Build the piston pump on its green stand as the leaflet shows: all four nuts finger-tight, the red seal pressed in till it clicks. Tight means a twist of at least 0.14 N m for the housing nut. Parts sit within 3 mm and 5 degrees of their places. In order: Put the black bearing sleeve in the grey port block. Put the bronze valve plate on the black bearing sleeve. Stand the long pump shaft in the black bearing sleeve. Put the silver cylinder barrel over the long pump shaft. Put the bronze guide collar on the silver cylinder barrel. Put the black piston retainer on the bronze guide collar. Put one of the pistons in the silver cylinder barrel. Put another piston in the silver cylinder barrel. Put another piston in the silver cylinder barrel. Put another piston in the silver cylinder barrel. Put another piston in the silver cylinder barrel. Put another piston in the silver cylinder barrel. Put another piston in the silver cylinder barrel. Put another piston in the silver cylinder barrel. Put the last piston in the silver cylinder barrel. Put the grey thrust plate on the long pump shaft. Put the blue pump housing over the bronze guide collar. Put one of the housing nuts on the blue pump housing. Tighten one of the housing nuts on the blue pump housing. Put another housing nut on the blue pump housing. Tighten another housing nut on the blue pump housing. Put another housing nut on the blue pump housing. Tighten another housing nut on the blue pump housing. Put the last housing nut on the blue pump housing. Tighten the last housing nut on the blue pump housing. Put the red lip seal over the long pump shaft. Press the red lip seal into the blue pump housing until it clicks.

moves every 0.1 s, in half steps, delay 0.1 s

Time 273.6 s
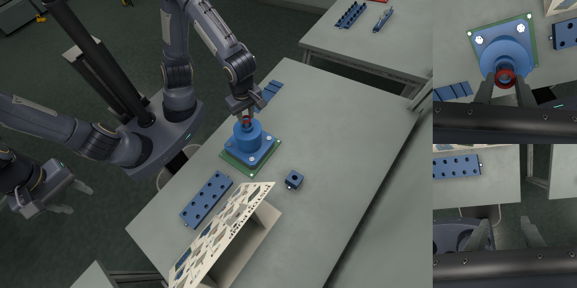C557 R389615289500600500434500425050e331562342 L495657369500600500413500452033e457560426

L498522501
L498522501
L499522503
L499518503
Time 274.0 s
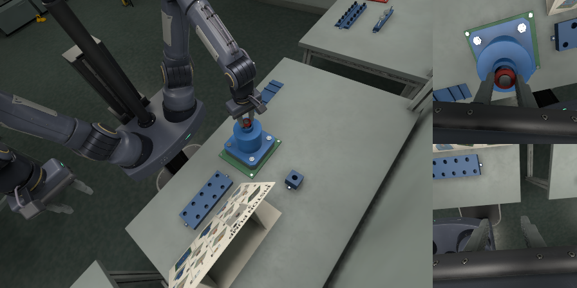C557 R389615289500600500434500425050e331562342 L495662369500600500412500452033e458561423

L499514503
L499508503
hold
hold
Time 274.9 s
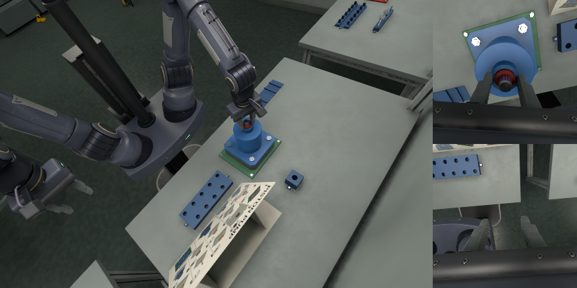C557 R389615289500600500434500425050e331562342 L495665369500600500413500452044e459561421

hold
L499494503
L499486503
L498482501500500500480
hold
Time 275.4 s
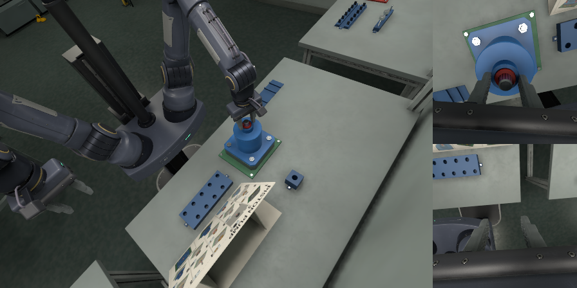C557 R389615289500600500434500425050e331562342 L495663369500600500413500452044e459561423

hold
hold
hold
hold
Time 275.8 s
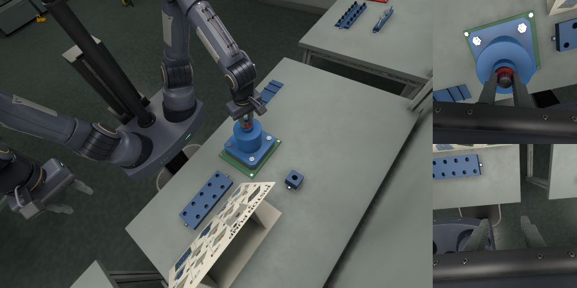C557 R389615289500600500434500425050e331562342 L495663369500600500413500452024e459561423

L499502503
L499508503
L499512503
L501512502
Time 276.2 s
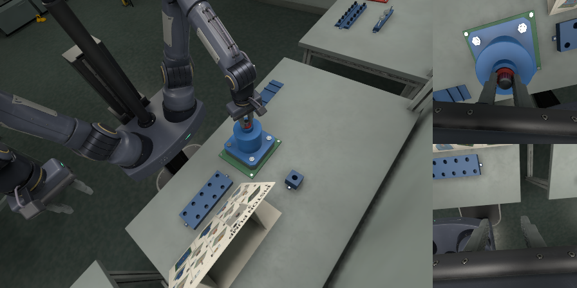C557 R389615289500600500434500425050e331562342 L495664369500600500412500452024e459561422

L501512502
L498514501
L498516501
L499516503500500500500
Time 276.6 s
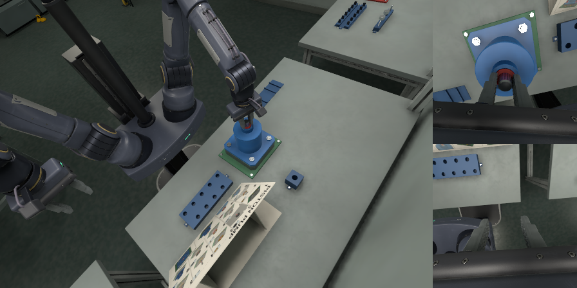C557 R389615289500600500434500425050e331562342 L495665369500600500413500452024e459561421

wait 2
L499486503
L498452507500500500540
L496416512500500500540
L490402520500500500540
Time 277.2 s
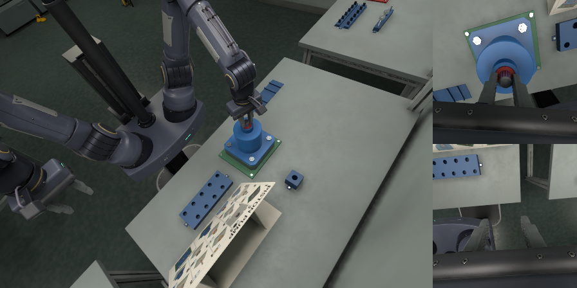C557 R389615289500600500434500425050e331563342 L495661369500600500413500452024e458561424

L490402525500500500540
L491408529500500500540
L492424526500500500536
L493440522
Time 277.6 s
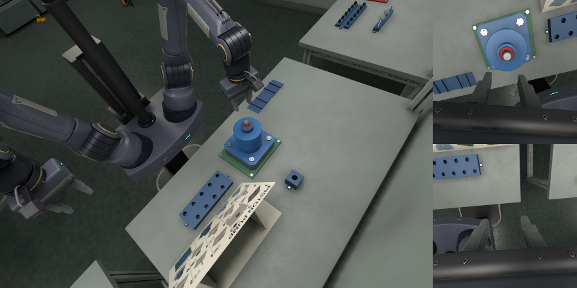C557 R389615289500600500434500425050e331562342 L493638374500600500413500452055e452560439

L493458517
L496474512
L498486507
hold
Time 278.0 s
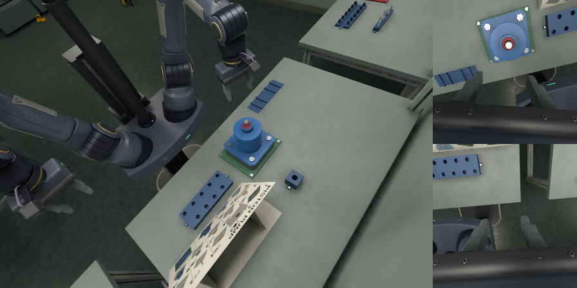C557 R389615289500600500434500425050e331562342 L493631377500600500413500451070e450560442

hold
L498500501
hold
hold
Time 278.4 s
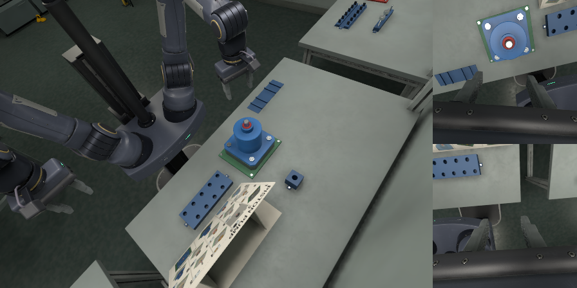C557 R389615289500600500434500425050e331562342 L492630377500600500413500451070e450560443

hold
hold
hold
hold
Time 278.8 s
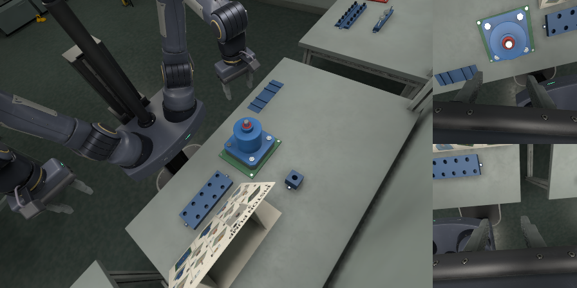C557 R389615289500600500434500425050e331562342 L492630377500600500413500452070e450560443

done
